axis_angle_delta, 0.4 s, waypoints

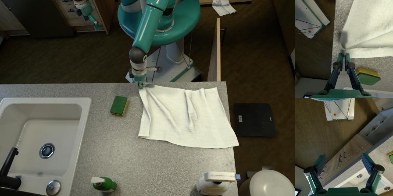R 435 59 1077, 0 0 -100, 0 100 0, 96. L 446 417 904, 9 -9 -99, 60 80 -2, 4. Camera 701 983 1821, -22 -46 -86, -75 64 -15

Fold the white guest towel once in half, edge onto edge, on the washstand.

right position: 0.0 0.0 0.0
left position: 0.4 -1.1 -0.9; rotation: 0.00 -0.26 -0.96 3.9; gripper: 0.6
